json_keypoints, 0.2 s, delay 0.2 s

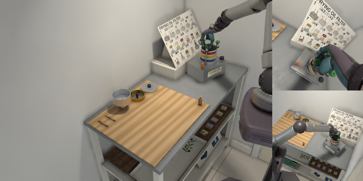R 408 -532 1109, -2 1 -100, 88 -47 -2, 31, tips 16 24 124, 23 69 125, 6 70 125, -10 40 66, -21 39 60. Base. Camera 198 854 1769, 39 -71 -59, -90 -42 -8
{"arm": {"points": [410.7, -532.6, 1229.0, 385.8, -519.9, 1109.6, 430.5, -544.0, 1108.5], "thumb": [15.6, 23.8, 124.2], "index": [23.3, 69.2, 125.2], "middle": [5.8, 70.0, 125.2], "ring": [-9.9, 40.3, 66.0], "little": [-21.1, 39.2, 59.7]}, "base": [0.0, 0.0, 0.000]}

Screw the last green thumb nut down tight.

{"arm": {"points": [406.8, -533.7, 1232.8, 387.7, -543.1, 1112.8, 426.2, -525.1, 1112.8], "thumb": [14.6, 27.8, 124.2], "index": [23.3, 65.2, 125.2], "middle": [5.8, 65.0, 125.2], "ring": [-9.9, 40.3, 66.2], "little": [-20.8, 39.1, 59.6]}, "base": [0.0, 0.1, 0.000]}
